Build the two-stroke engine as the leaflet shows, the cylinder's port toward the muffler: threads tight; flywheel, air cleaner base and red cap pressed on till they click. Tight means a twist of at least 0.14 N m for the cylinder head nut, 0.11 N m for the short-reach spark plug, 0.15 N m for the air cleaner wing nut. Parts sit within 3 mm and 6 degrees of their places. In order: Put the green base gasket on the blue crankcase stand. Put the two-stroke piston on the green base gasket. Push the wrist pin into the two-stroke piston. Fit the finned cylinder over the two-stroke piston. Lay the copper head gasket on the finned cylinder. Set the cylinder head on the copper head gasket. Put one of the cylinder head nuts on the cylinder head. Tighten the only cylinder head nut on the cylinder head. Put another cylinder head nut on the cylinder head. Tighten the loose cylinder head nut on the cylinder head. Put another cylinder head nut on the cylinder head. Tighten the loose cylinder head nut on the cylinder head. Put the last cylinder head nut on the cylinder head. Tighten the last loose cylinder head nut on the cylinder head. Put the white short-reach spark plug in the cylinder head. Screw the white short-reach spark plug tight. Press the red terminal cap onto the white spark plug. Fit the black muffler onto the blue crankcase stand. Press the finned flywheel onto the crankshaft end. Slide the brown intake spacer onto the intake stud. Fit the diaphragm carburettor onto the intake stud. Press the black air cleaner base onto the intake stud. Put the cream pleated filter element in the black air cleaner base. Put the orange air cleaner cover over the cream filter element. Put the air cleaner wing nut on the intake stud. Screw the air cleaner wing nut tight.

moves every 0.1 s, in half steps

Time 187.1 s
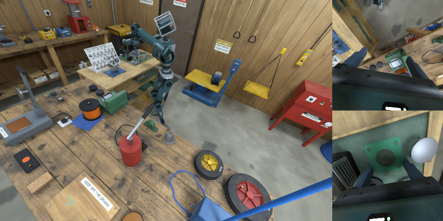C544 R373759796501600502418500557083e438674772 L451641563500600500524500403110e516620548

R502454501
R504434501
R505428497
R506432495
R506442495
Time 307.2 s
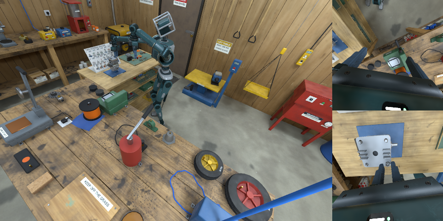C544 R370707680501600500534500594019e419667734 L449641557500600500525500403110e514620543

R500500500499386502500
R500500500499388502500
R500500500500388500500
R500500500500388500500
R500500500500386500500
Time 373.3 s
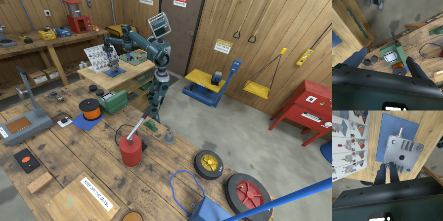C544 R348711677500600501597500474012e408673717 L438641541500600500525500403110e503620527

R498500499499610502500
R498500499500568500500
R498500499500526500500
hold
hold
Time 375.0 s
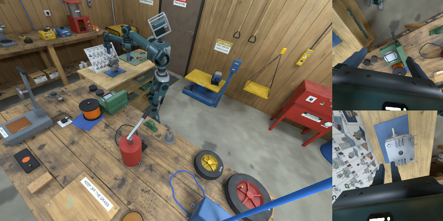C544 R347701685500600501580500440018e409670721 L438641541500600500525500403110e503620527

R499514617500482500500
R504524621500480500500
R508530620500478500500
R511534619500476500500
R515538618500474500500
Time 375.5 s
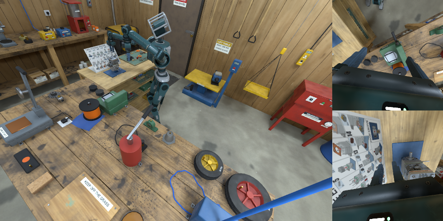C544 R349707717500600501590500457025e417672741 L438641541500600500525500403110e503620527

R520540617500472500500
R522540616500470500500
R527540615500470500500
R532542613500468500500
R536544612500468500500
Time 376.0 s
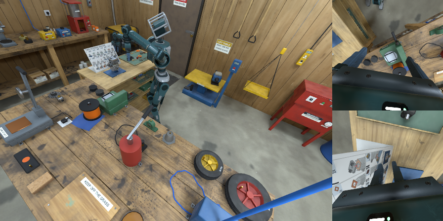C544 R355718749500600500599500483025e429674757 L438641541500600500525500403110e503620527

R539542611500468500500
R544542608500468500500
R549540605500470500500
R552540607500470500500
R556538603499472502500
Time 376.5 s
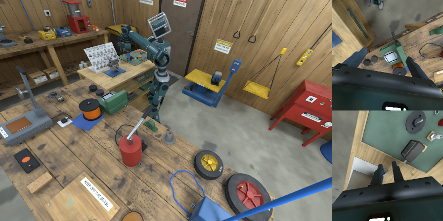C544 R368729778500600500599500512025e442673768 L438641541500600500525500403110e503620527

R561536601499472502500
R567534599502474501500
R572532596502476501500
R576530593500478500500
R581526590500480500500
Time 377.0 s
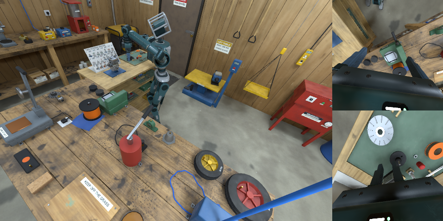C544 R386738804500600500594500535025e454668776 L438641541500600500525500403110e503620527

R586524586500482500500
R592520581502486501500
R597516577502492501500
R599512571
R595508559
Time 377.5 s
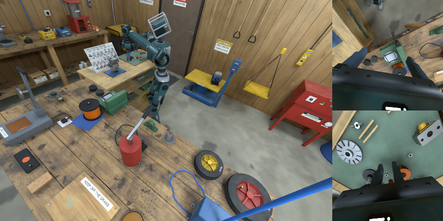C544 R411743826500600500589500545025e463659779 L438641541500600500525500403110e503620527

R584510547
R564514531
R541518517
R519514506
R506506502
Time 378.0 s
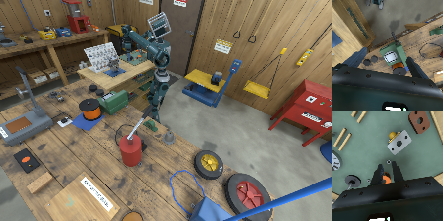C544 R426747833500600500589500545025e465656780 L438641541500600500525500403110e503620527

hold
hold
hold
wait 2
R505510491501500498500
R511520485
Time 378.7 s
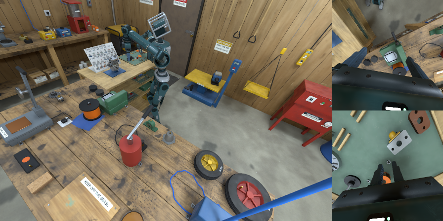C544 R426748833500600500589499545025e465656780 L438641541500600500525500403110e503620527

R510530488501502498500
R503534497
R498538499
R500536500
R500526500
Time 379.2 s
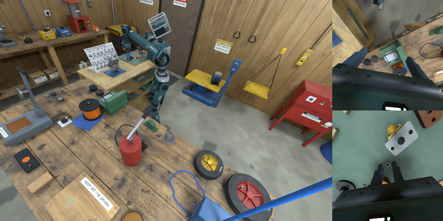C544 R428756831501600500590499544025e463661779 L438641541500600500525500403110e503620527

R500514500
R500506500
hold
hold
R500500500500500500475
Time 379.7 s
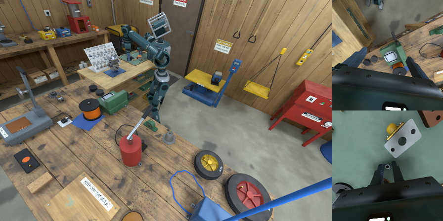C544 R428759831501600500590499544025e463663779 L438641541500600500525500403110e503620527

hold
hold
hold
hold
hold
R498478499
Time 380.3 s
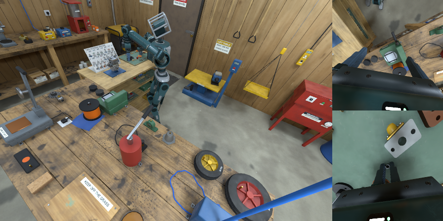C544 R428758831501600500590499544014e463663779 L438641541500600500525500403110e503620527

R494460498500498500500
R472456495500494500500
R446464485498488499500
R419466470498476499500
R401466456500464500500
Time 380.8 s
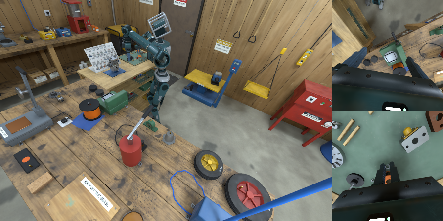C544 R417748828502600500585499553014e463660779 L438641541500600500525500403110e503620527

R395466442500454500500
R401466429500446500500
R408468419500438500500
R415470410500432500500
R421472404499426502500
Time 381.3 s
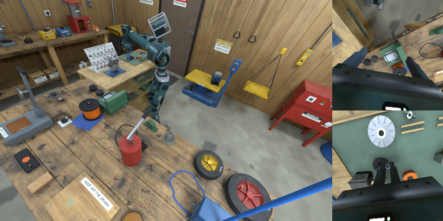C544 R391740808502600501547499588014e456667776 L438641541500600500525500403110e503620527

R429472398499422502500
R439472395500420500500
R446470393498420499500e471506485
R453470391498420499500e467506483
R457470390500420500500
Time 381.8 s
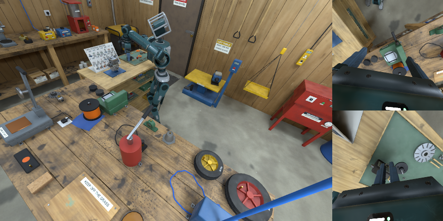C544 R374731780501600501474500597012e448670773 L438641541500600500525500403110e503620527

R464470388500418500500
R468468389498418499500
R471466386498418499500
R471464384498420499500
R474460383500422500500
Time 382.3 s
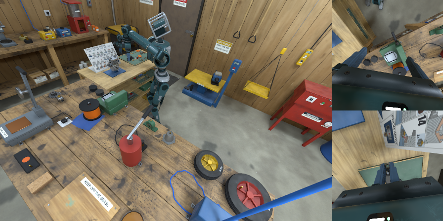C544 R365723749501600501415500552012e438673766 L438641541500600500525500403110e503620527

R478458382499424502500
R481456381499426502500
R483456381498432499500
R484454384498438499500
R484452384500444500500e450480440
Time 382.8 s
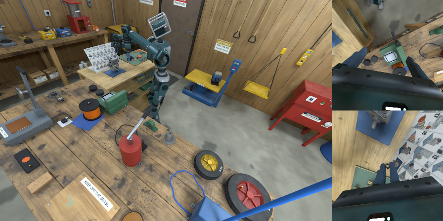C544 R360711717500600500401500488012e424674752 L438641541500600500525500403110e503620527

R487454389500454500500e452464441
R488458398500464500500e457456443
R488472417500476500500e469468451
R491488436498486499500e478476462
R495512463498494499500e490492480
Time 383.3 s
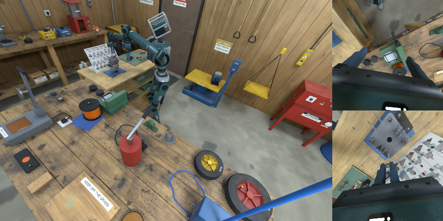C544 R357702693500600500409501459012e414665738 L438641541500600500525500403110e503620527

R497526484
R499522496
hold
hold
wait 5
R500502500
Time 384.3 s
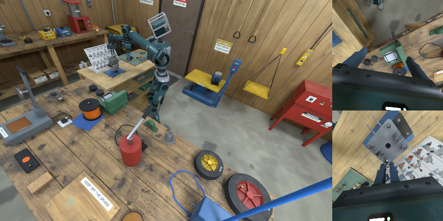C544 R357706690500600500409500459012e414666737 L438641541500600500525500403110e503620527

hold
hold
hold
R501500498
R502504494
R502508492
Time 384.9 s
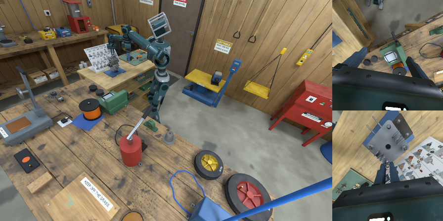C544 R357706690500600500409500459012e413666737 L438641541500600500525500403110e503620527

R501510496
R500508500
R500508500
R500510500
R500510500
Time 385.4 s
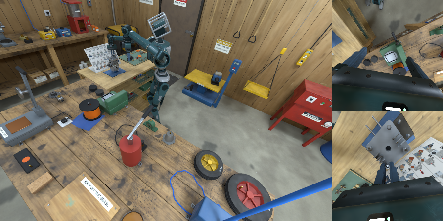C544 R357709689500600500409500459012e414667737 L438641541500600500525500403110e503620527

R500508500
R500504500499500502500
hold
hold
R500504500500546500500
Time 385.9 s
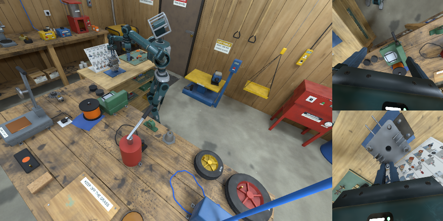C544 R357709689500600500407500462012e414667737 L438641541500600500525500403110e503620527

R500502500500592500500
R500502500500612500500
R500502500498614499500
R500502500498612499500
R500502500500612500500
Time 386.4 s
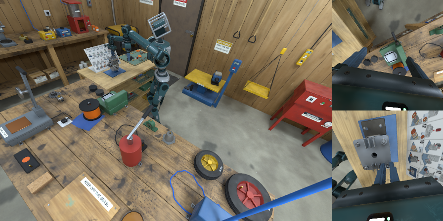C544 R357709689500600500419500559012e414669737 L438641541500600500525500403110e503620527

R500502500500612500500
R500502500500612500500
R500502500500614500500
R500502500500614500500
R500502500498612499500
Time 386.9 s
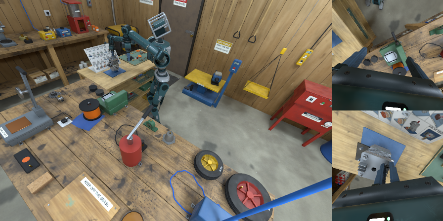C544 R357709689499600500511500599012e414670736 L438641541500600500525500403110e503620527

R500502500498612499500
R500502500500612500500
R500502500500614500500
R500502500498614499500
R500502500498612499500e498496499
